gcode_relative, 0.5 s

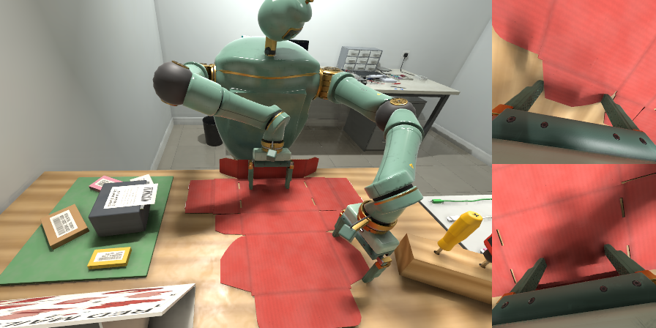R 411 -13 17, 24 0 -97, 0 -100 0, 110. L 664 147 14, -2 -2 -100, -98 -18 3, 110. Base. Camera 946 -167 498, -80 11 -59, 10 99 5

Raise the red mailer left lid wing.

T1 G91 G1 X0.2 Y0.1 Z-0.9
T2 G91 G1 X0.0 Y-0.1 Z1.9 A-15.9 B-3.1 C4.1 S109.8
